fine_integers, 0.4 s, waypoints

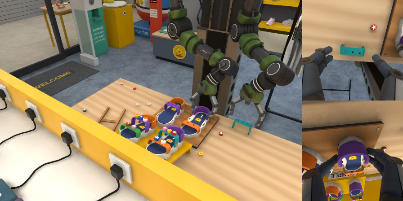R 322 124 49, 45 9 -89, -4 100 8, 63, tips 0 -40 143, 12 39 146, -12 41 146. L 284 303 76, 12 0 -99, -1 -100 0, 97, tips 0 58 145, 12 -56 146, -12 -56 146. Base. Camera 1102 439 691, -64 -51 -57, -60 80 -3
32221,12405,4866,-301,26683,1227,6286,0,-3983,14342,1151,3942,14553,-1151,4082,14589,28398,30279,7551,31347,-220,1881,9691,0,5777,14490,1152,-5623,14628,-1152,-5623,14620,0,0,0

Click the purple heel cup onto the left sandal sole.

32185,12293,4411,-367,26873,1078,4809,0,908,12273,1152,-181,13352,-1152,-153,13374,28569,30367,7466,31329,-219,1837,9688,0,5771,14496,1152,-5664,14620,-1152,-5664,14613,-11,-1,3
